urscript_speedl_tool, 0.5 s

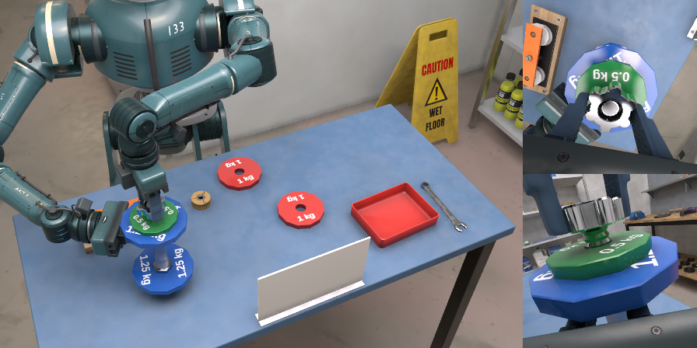R -204 888 761, 100 0 -10, -10 -2 -100, 27. L -212 811 761, 0 100 1, 52 1 -85, 52. Base. Camera 1056, 0 69 72, 100 0 0

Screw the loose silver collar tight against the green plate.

speedl(in_tool([0.000, 0.000, 0.000, 0.00, 0.00, 0.00]), a=5) # right
rq_move(237) # right
speedl(in_tool([0.000, -0.001, 0.001, -0.01, 0.01, 1.80]), a=5) # left
rq_move(180) # left
set_base([0.000, 0.000, 0.000])
